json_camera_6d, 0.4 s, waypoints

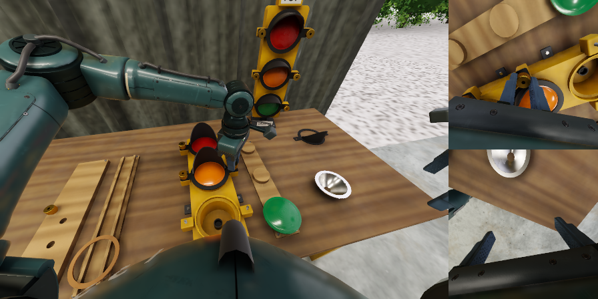R 464 76 331, -1 72 69, 65 -52 55, 110. L 29 42 467, 0 72 69, -43 62 -65, 23. Base. Head 3 44. Camera 1306, 0 -72 -69
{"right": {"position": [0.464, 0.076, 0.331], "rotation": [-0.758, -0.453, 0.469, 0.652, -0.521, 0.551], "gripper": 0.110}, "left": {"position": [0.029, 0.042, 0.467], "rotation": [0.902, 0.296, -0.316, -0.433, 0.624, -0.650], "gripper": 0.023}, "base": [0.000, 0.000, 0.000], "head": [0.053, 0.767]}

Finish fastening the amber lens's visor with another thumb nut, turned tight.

{"right": {"position": [0.463, 0.076, 0.331], "rotation": [-0.758, -0.454, 0.469, 0.652, -0.521, 0.550], "gripper": 0.110}, "left": {"position": [0.028, 0.046, 0.470], "rotation": [0.797, 0.419, -0.434, -0.604, 0.549, -0.578], "gripper": 0.000}, "base": [0.000, 0.000, 0.000], "head": [0.053, 0.765]}
